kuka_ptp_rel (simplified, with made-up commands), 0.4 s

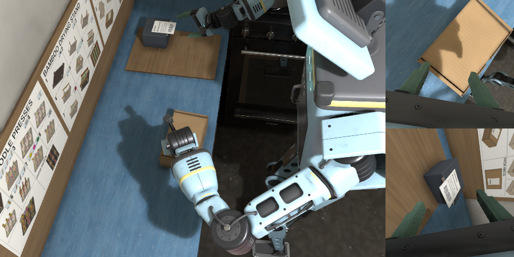R joints 50 74 -71 99 -2 -36 2, 530 -508 946, 86 -20 -48, 47 -10 88, 90. L joints 70 37 -79 100 73 -62 -7, 462 87 932, 15 -42 -89, -92 -39 3, 70. Torso joints 519. Base. Camera 300 745 2048, 9 -55 -83, -99 -14 -1

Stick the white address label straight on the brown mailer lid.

R: PTP_REL {A1 -3.41, A2 -0.56, A3 3.00, A4 -7.43, A5 -9.21, A6 6.72, A7 7.23}
L: PTP_REL {A1 1.00, A2 -0.74, A3 2.64, A4 -10.84, A5 16.20, A6 -4.43, A7 -35.68}
